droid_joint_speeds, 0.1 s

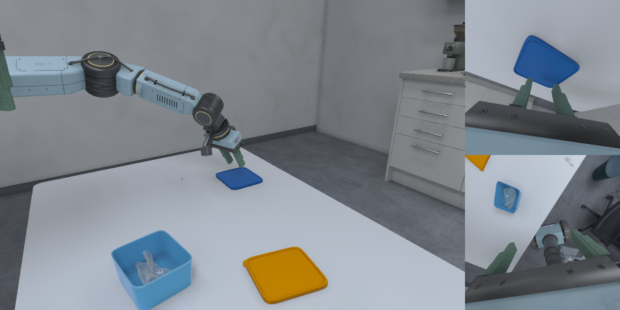R joints 120 11 -94 80 -61 97 -110, 422 0 357, 0 0 -100, 0 -100 0, 110. L joints 92 50 -121 49 82 -56 -108, 570 614 65, 23 43 -88, -90 44 -1, 40. Torso joints 205. Camera 815 -232 425, -27 89 -36, 96 28 -3

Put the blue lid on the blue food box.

[0.00, -0.02, 0.00, -0.02, 0.00, 0.00, 0.00, 0.00, -0.04, -0.02, 0.02, -0.07, 0.03, 0.03, -0.05, 0.64, 0.000]
